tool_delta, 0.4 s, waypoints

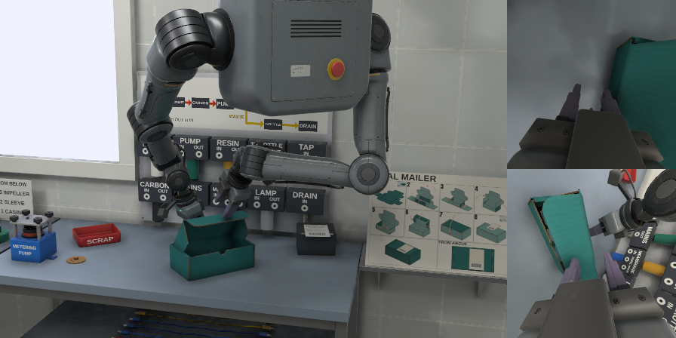R -79 532 1804, -33 76 56, -40 -65 65, 46. L -167 667 1924, 26 95 16, 52 0 -85, 40. Base. Camera 731, 0 23 97, 100 -1 0

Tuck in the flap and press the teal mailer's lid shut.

R500478523498500500500 L500513504500500500500 B500500500
